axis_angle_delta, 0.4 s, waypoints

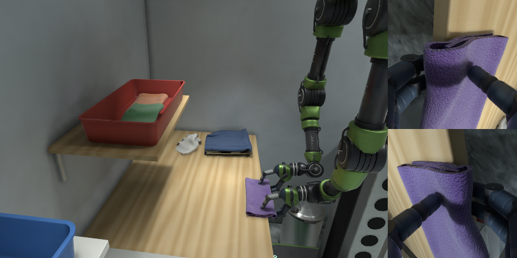R 273 -105 15, 69 -1 -72, -72 12 -69, 26, tips 0 -21 146, 12 22 147, -12 22 147. L 275 68 14, 69 0 -72, 72 2 69, 30, tips 0 25 145, 12 -22 146, -12 -22 147. Base. Camera 469 963 806, 13 -89 -43, -99 -14 0

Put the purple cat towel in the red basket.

right position: -0.5 0.0 0.6; gripper: 1.1; thumb: 0.0 0.9 0.0; index: 0.0 -0.8 0.0; middle: 0.0 -0.8 0.0
left position: -0.5 0.0 0.6; gripper: 1.7; thumb: 0.0 -0.6 0.0; index: 0.0 0.8 0.0; middle: 0.0 0.8 0.0
base: 0.0 0.0 0.0
